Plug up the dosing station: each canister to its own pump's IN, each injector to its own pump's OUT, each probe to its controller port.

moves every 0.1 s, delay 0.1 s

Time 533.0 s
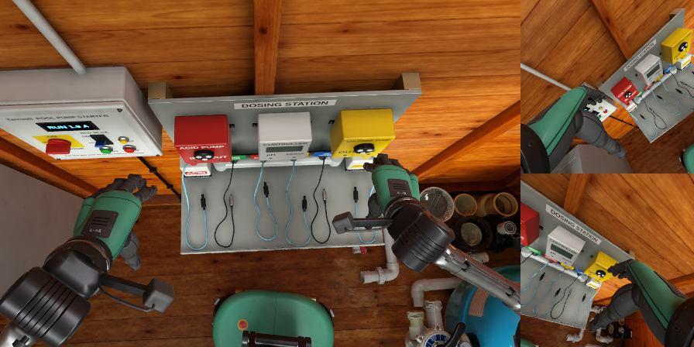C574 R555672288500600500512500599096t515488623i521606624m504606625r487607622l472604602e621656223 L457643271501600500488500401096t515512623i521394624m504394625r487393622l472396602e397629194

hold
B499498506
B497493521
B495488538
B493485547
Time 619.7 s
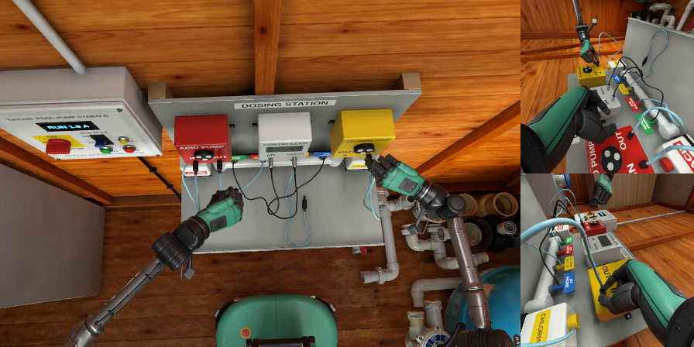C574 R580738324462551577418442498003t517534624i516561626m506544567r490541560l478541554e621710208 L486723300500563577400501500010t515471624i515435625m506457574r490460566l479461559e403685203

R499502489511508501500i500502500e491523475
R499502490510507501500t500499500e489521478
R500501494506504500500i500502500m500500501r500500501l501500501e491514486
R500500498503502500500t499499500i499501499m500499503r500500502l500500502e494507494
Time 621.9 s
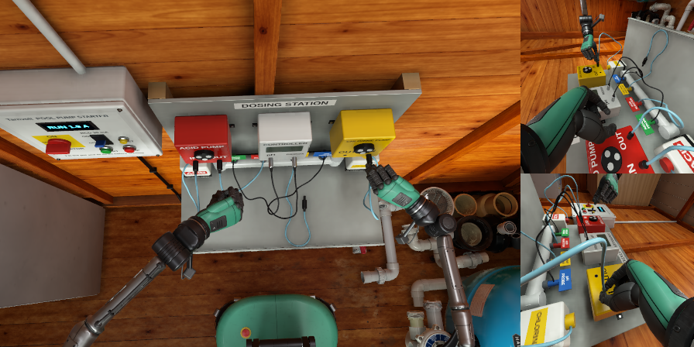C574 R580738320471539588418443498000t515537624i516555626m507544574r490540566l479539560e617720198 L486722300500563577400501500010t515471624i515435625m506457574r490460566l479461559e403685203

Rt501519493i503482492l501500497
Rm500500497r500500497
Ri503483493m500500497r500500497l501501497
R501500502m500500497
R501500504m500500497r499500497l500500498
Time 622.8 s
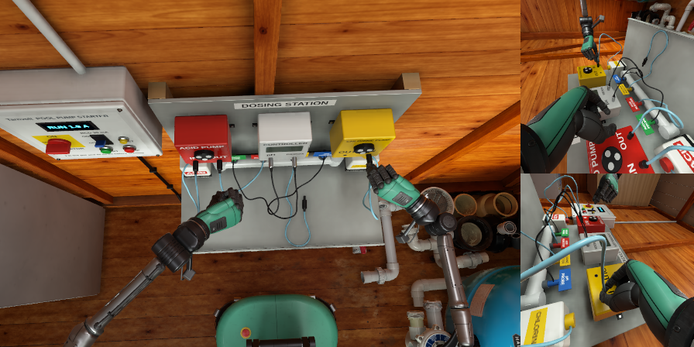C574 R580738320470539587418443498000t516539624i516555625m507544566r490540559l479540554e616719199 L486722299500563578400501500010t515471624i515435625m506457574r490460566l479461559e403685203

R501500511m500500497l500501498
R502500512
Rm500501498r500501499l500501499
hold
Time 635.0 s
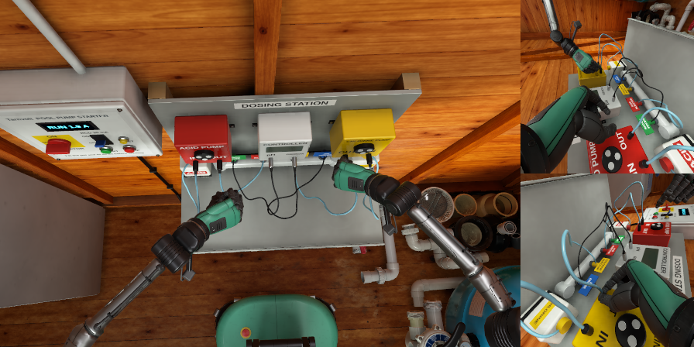C574 R561738321513572569402517501000t517536625i516552626m506545563r490543556l478541551e626687223 L486722299500563578400501500010t515471624i515435625m506457574r490460566l479461559e403685203

R500501498
R500500498
hold
Rt501514495i502487495
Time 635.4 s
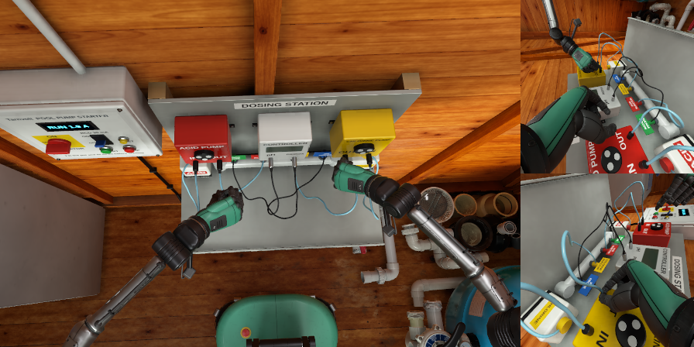C574 R561738320513571569402517501000t515536625i516552626m506545563r490543556l478541551e627687222 L486723300500563577400501500010t515471624i515435625m506457574r490460566l479461559e403685203

Rt501510497i502491497
Ri502492497
Rt501506498i501496498m500500502r500499502l501500501
R500499499t500499499i499504499m500499507r500498505l501498505
R500496496t500494500i498510500m500499507r500496507l501498507
R498491492t500493500i498511500r500498507
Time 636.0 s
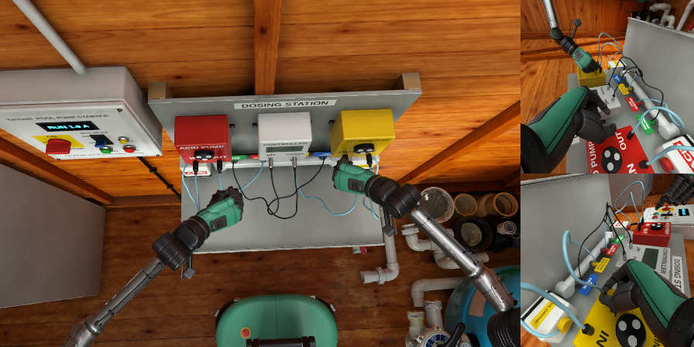C574 R562738320513571569402517501000t515535625i517554625m506545565r490542558l479541553e627687222 L486723300500563577400501500010t515471624i515435625m506457574r490460566l479461559e403685203

R496484486t500494500m500500502l500500504
R491479479501500501500t500498500i500503500m500500502r500501503l500500502
R481479474503499504500m500500502r500500502
R469483473507498508500m500500502
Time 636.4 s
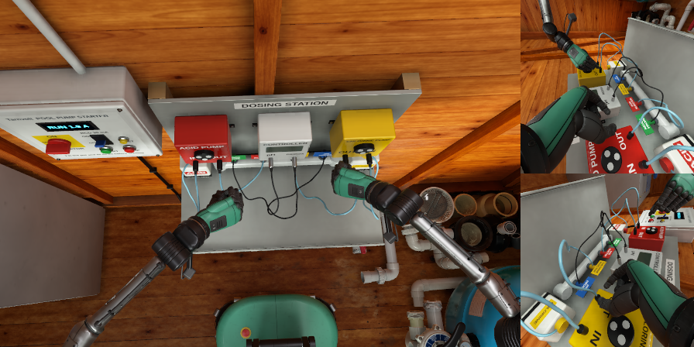C574 R559732315513571569401517501010t515529624i515564625m506544571r490540565l479539559e630685219 L486723300500563577400501500010t515471624i515435625m506457574r490460566l479461559e403685203

R459491481509498511500m500500502
R454499493510498512500
R453508507510498512500
R456514516510498511500m500500501
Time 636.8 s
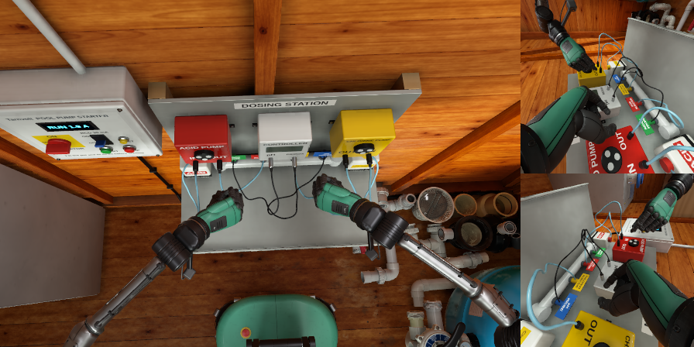C574 R543727308502563578400503500010t515529625i516564625m506544573r490540566l479539559e630689218 L486722300500563578400501500010t515471624i515435625m506457574r490460566l479461559e403685203

R466521520508499508500
R477525519505499505500
R489522514
R496514509
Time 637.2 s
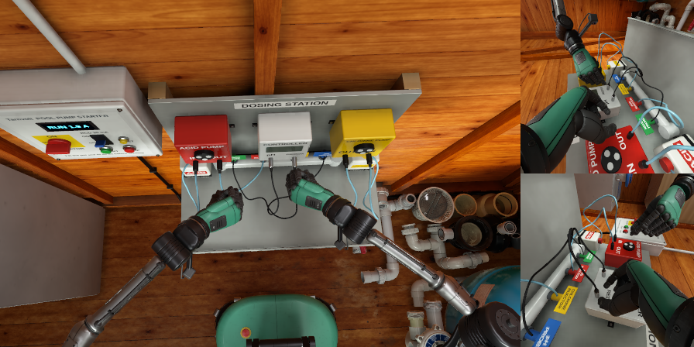C574 R528736317493554584400491498010t515529625i516564625m506544574r490540566l479539559e617700223 L486723300500563577400501500010t515471624i515435625m506457574r490460566l479461559e403685203

R500507504501500500500
hold
hold
hold
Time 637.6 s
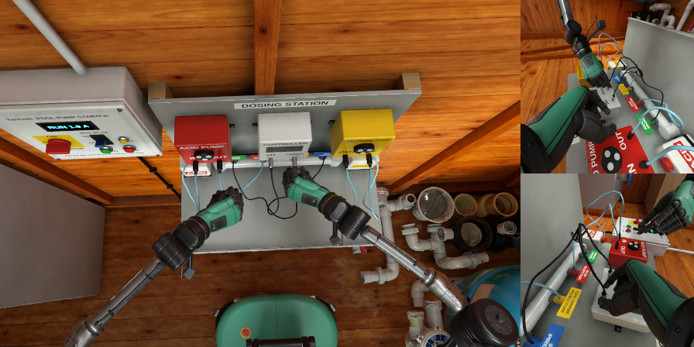C574 R528739318493553585400491497010t515529625i516564625m506544574r490540566l479539559e616701223 L486723300500563577400501500010t515471624i515435625m506457574r490460566l479461559e403685203

hold
Rt500506500i500495500
hold
R501500500500500501500t500506500i500495500
Rt500506500i501494500
Rt500505500i501495500
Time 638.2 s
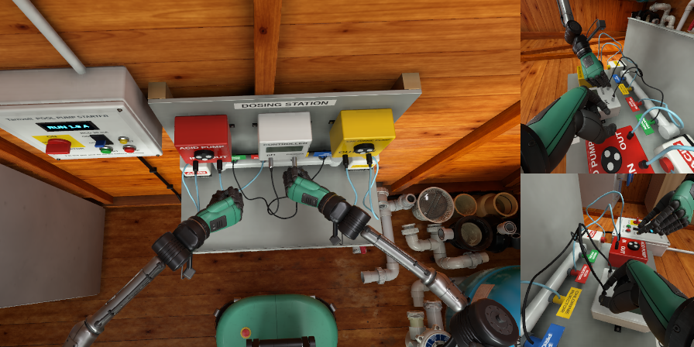C574 R528739318493553585400491497001t515535625i516559626m506544574r490540566l479539559e616701223 L486723300500563577400501500010t515471624i515435625m506457574r490460566l479461559e403685203

Rt500505500i500499500
R500500500i500498499
Rt500507497i501491497m500500499r500500499
Rt501514495i502484495m500500497r500500497l500500497
Rt502518492i504480492l501500497
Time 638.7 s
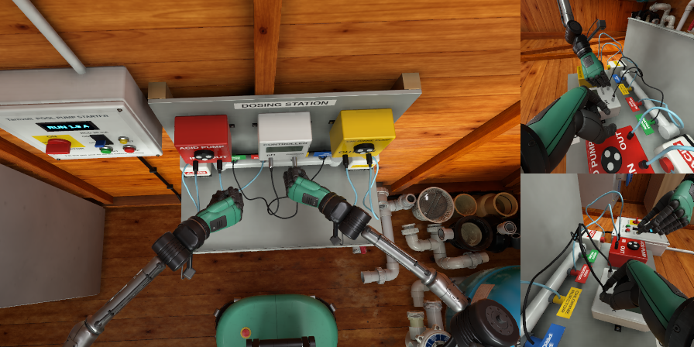C574 R528739318493553585400491497000t515539625i516556626m506544573r490540565l479539559e616701223 L486723300500563577400501500010t515471624i515435625m506457574r490460566l479461559e403685203

Rt502518493m500500497r500500497
Rm500500497r500500497l501501498
Ri497485493m500500497l501500498
Rt503512495i496491496m500500497r500500497l500500498
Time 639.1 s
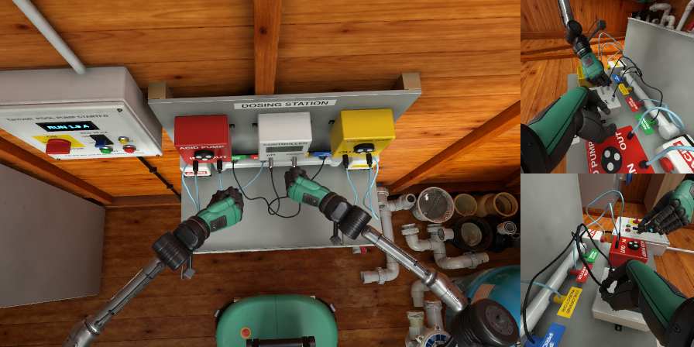C574 R528739318493553585400491498000t513544623i522548623m506544569r491540561l479540555e616701223 L486723300500563577400501500010t515471624i515435625m506457574r490460566l479461559e403685203

Rt503513495i497490496m500500497r500500497l500500498
Ri500488495m500500497l500500498
Rm500500497r500501497l500501498
Rt507512496i501489495m500500499r500501499l500500499
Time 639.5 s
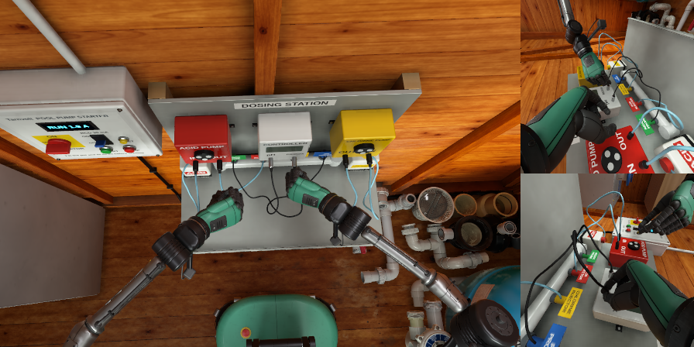C574 R528739318493553585400491498000t510543623i518549624m506544566r491540558l479540553e616701222 L486722300500563577400501500010t515471624i515435625m506457574r490460566l479461559e403685203

Rt506504498i500497498m500500503r500500502l500500502
R499497502t506494501i499507501m500499507r499499504l500499506
R500496503t506490502i498511502m500500508r499500507
Rt503490501i497513502
Rt501494501i497514502l500500502
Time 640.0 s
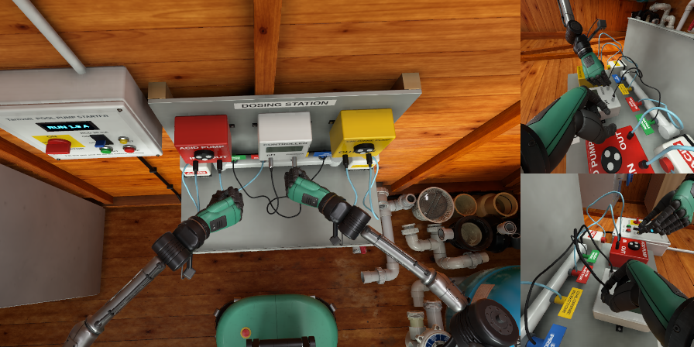C574 R528739318493553584400491498000t514538624i517551624m506543571r490540562l479539557e616701223 L486723300500563577400501500010t515471624i515435625m506457574r490460566l479461559e403685203

R500497501500500500500t500498500m500500501r500500502
Ri500501500
Ri500498500
Ri501497500
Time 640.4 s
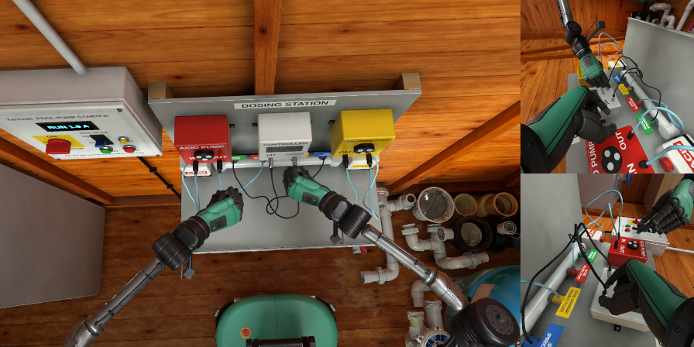C574 R528738319493553585400491497007t515532624i515564626m507544574r490540566l478539559e616700223 L486723300500563577400501500010t515471624i515435625m506457574r490460566l479461559e403685203

Ri500498500
hold
hold
R500499500t500504500i501495500
R499498500
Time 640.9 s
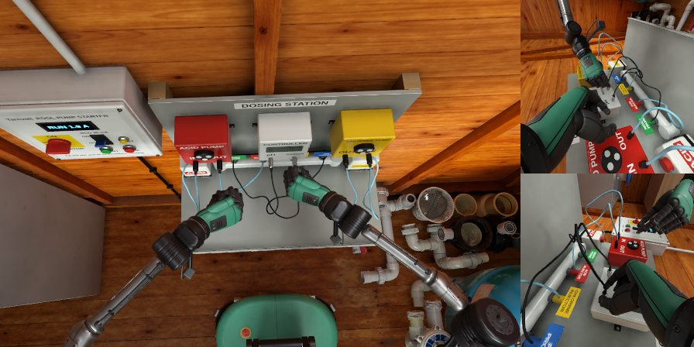C574 R528738319493553585400491497005t515533624i515561626m507544574r490540566l478539559e616700223 L486723300500563577400501500010t515471624i515435625m506457574r490460566l479461559e403685203

Rt500504500i501494500
Rt500504500i500499500
R500499500t500504500
Rt500500499i500497499
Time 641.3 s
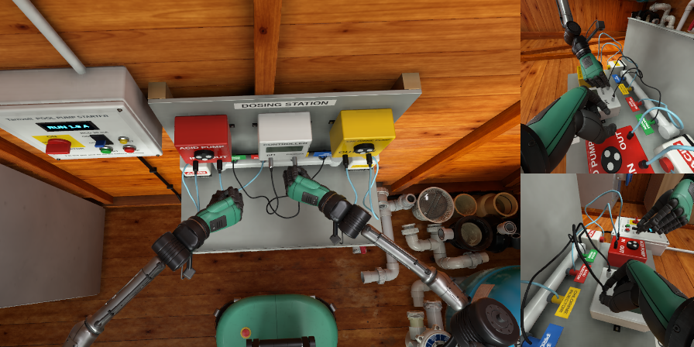C574 R528738319493553585400491497000t515537625i516557626m507544574r490540566l478539559e616700223 L486723300500563577400501500010t515471624i515435625m506457574r490460566l479461559e403685203

Rt500505498i501490497m500500499r500500499
Rt501511495i503484494m500500497r500500497l501500497
Rt501517494i503482493
Rm500500497r500500497
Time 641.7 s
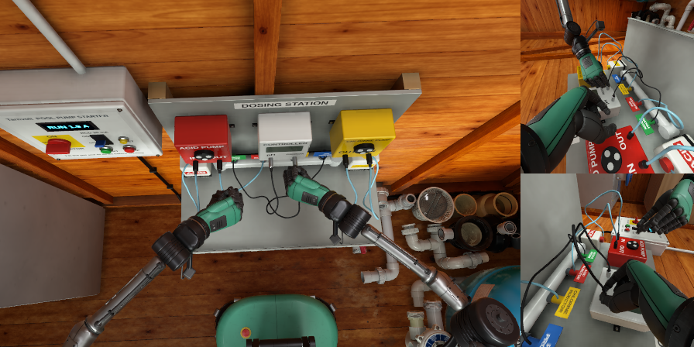C574 R528738319493553585400491497000t515537624i517554625m507544572r490540564l479539558e616700223 L486723300500563577400501500010t515471624i515435625m506457574r490460566l479461559e403685203

Rm500500497r500500497l501501498
R500500502m500500497l501501498
R500500504t502516494i503483493m500500497r500500497l501501498
R500500506m500500497r500501497l500500498
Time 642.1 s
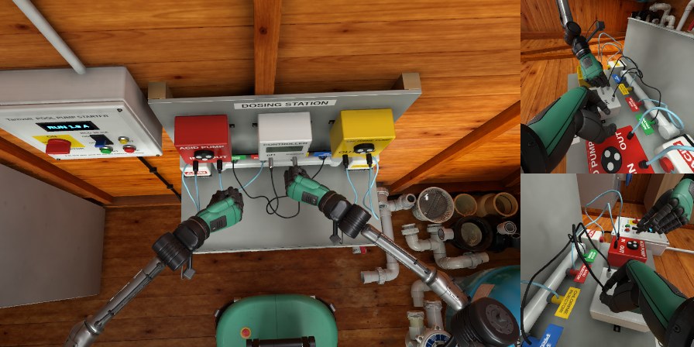C574 R527738319493553585400491497000t515538624i516554625m507544568r490540561l479540555e616700224 L486722300500563578400501500010t515471624i515435625m506457574r490460566l479461559e403685203

R501500508
R501500509m500500497r500501497l500500498
R501500511
R501500512
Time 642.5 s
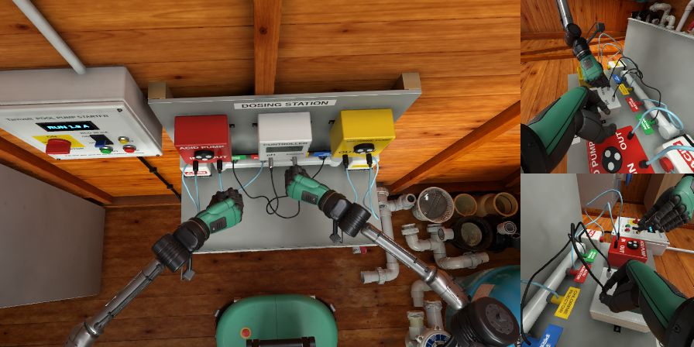C574 R527738319493553584400491497000t516538624i516554625m507544565r490541558l479540553e615699224 L486722299500563578400501500010t515471624i515435625m506457574r490460566l479461559e403685203

R502499513m500501498r500501499l500501499
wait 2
Rr499501499l500501499
hold
R502500512
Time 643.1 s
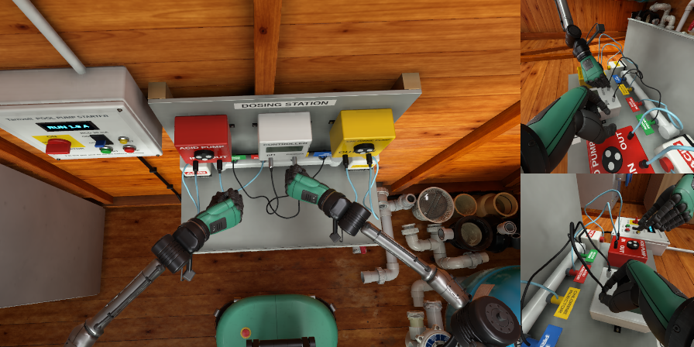C574 R527738320492554584400491497000t517538624i516554625m507545563r490542556l478542551e615698225 L486722299500563578400501500010t515471624i515435625m506457574r490460566l479461559e403685203

R502500507
R501500502
R501500500
R501500498
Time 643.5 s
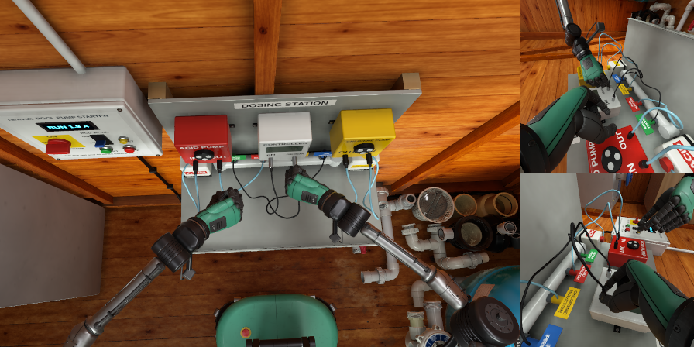C574 R527738319493553584400491497000t516538624i516554625m507545563r490542556l478542551e616700224 L486723300500563577400501500010t515471624i515435625m506457574r490460566l479461559e403685203

hold
hold
hold
hold
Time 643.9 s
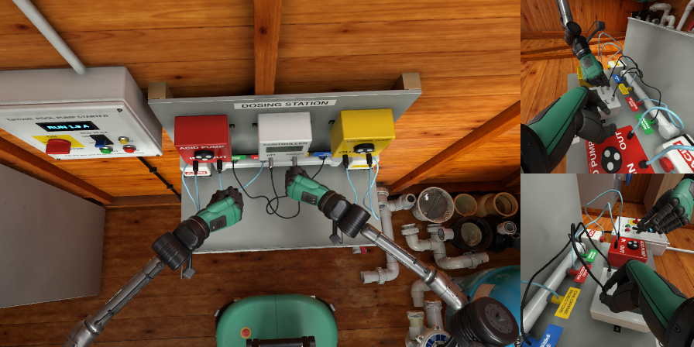C574 R527738319493553585400491497000t516538624i516554625m507545563r490542556l478542551e616700224 L486723300500563577400501500010t515471624i515435625m506457574r490460566l479461559e403685203

Rt501515494r500501500
Rt501509497i502491496m500500502r500500502l500499501
R500499499t500495499i500505499m500497505r500498506l501498505
Rt500486501i499515500m500499509l501497506
R500499499t499484501i498516500r500498508l501498507
Rt499488501m500500505
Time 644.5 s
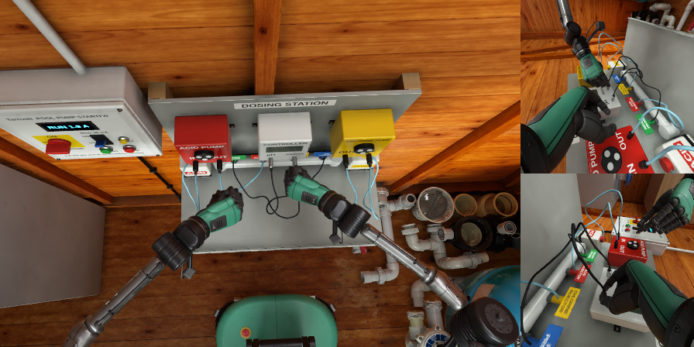C574 R527738319493553585400491497002t516534623i517559625m507543568r490541561l478540555e616700224 L486723300500563577400501500010t515471624i515435625m506457574r490460566l479461559e403685203

Rt499495500i499505500m499500502r500501503l500500502
Rt500499500i500501500m499500502r500500501l500500501
R500499500
R501497496m500500501
